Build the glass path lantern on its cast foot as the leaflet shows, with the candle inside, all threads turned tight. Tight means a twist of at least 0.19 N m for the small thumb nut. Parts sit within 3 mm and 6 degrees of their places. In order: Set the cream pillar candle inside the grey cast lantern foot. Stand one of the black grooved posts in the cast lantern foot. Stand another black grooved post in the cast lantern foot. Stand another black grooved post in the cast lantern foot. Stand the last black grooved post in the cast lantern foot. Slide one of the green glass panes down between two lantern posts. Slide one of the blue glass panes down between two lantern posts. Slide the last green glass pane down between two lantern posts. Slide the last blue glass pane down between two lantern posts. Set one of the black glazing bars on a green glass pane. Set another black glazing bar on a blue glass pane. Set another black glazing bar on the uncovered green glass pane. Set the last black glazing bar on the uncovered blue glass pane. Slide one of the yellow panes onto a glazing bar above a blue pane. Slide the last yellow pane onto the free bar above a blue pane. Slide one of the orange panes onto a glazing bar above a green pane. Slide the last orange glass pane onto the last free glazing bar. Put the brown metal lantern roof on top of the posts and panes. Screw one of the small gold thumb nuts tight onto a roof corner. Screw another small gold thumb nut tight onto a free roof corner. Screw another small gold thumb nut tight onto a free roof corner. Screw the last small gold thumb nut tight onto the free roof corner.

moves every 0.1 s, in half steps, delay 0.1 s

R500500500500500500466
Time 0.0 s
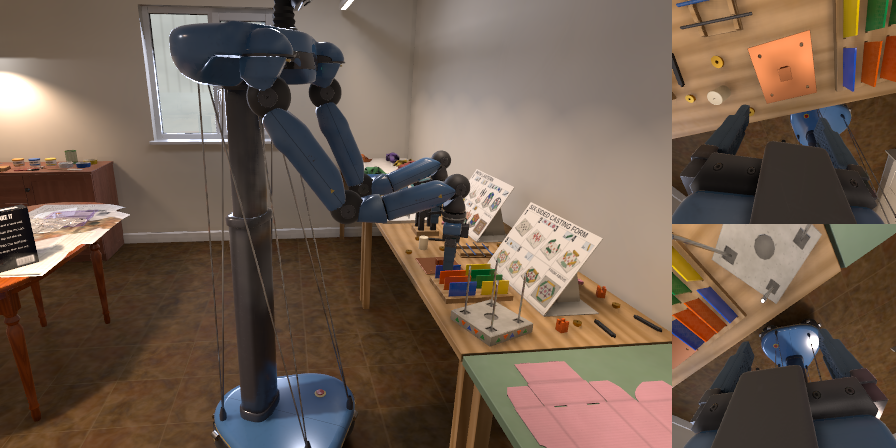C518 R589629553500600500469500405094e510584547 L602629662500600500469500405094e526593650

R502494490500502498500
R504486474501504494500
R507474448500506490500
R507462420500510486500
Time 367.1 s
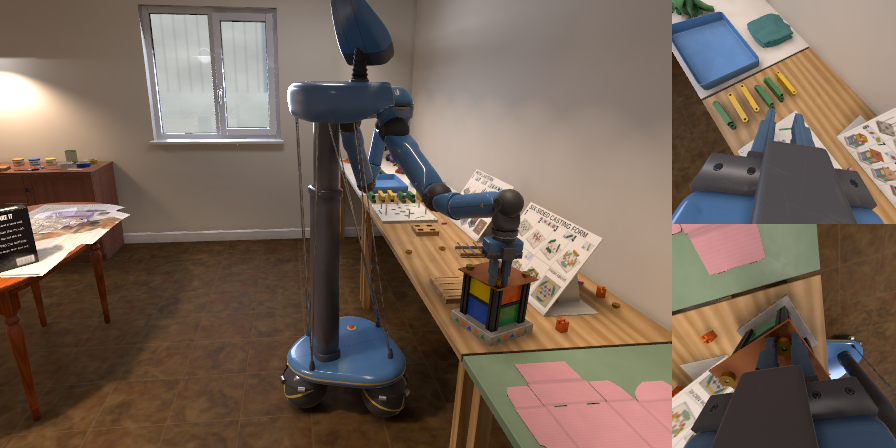C518 R617634527500600500400500506023e587590600 L590592866547565560579500438026e542626804

R498498501499610498500
R498498501500610500500
R498498501502610499500
R498498501500610497500
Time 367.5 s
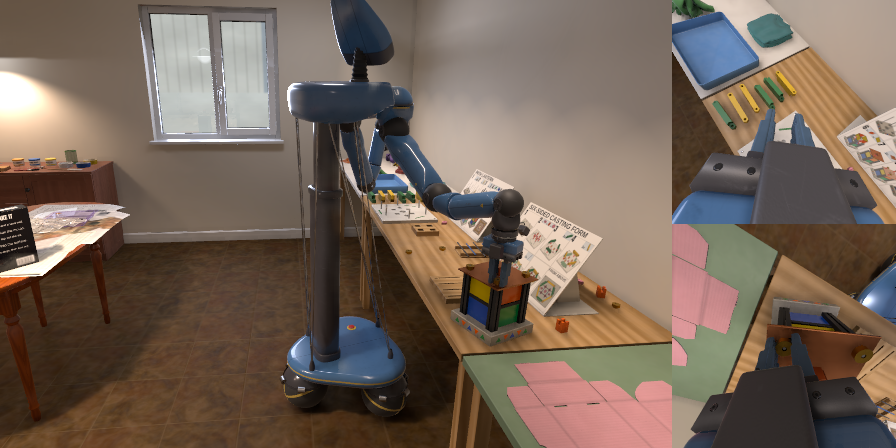C518 R617634527500600500438500579023e587591600 L590592866547565560579500438026e542626804

R498498501499610498500
R498498501500610500500
R498498501500610500500
R498498501500608500500
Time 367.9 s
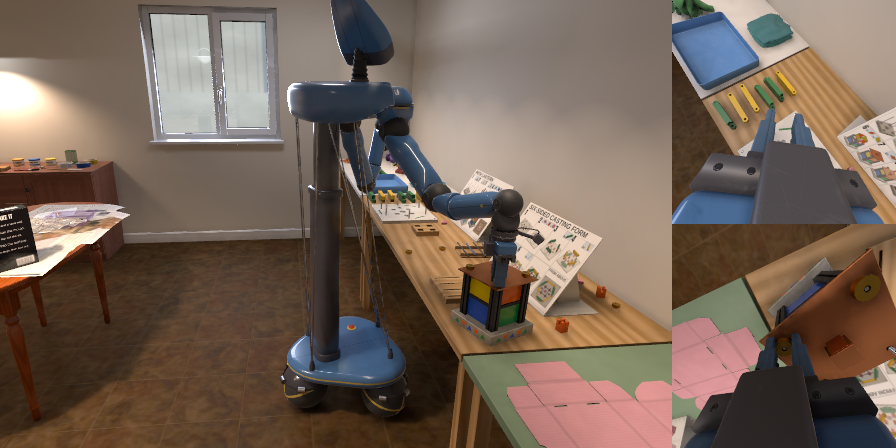C518 R617634527500600500518500598023e587591600 L590592866547565560579500438026e542626804

R498498501500610500500
R498498501500584500500
R498498501500540500500
hold
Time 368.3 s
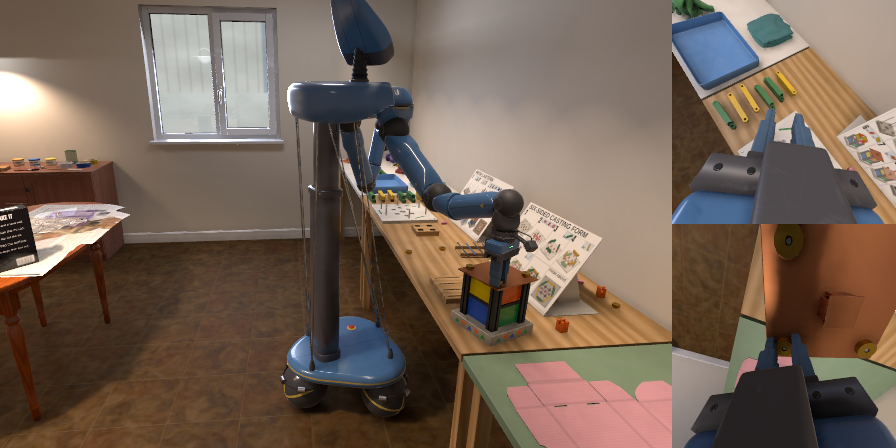C518 R617634527500600500578500563023e587591600 L590592866547565560579500438026e542626804

hold
R498498501500498500510
R498498501500498500509
hold
hold
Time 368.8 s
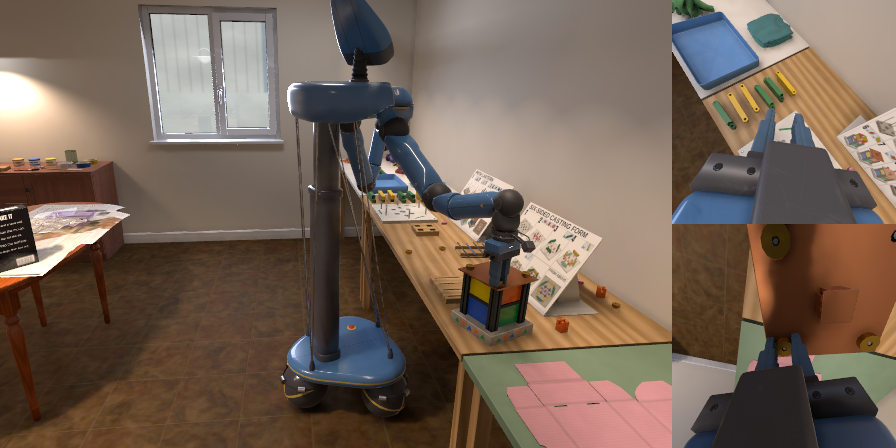C518 R617634527500600500584500555023e587591600 L590592866547565560579500438026e542626804

hold
hold
R502500499500492500500
R502500499500452500500
